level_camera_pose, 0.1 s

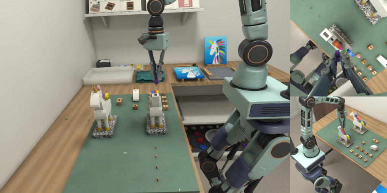R 40 288 835, 0 100 1, -87 0 48, 11. Base. Camera 547, -2 42 91, 100 4 0
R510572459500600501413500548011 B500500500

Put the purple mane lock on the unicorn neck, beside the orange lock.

R508571453500600500402500522007
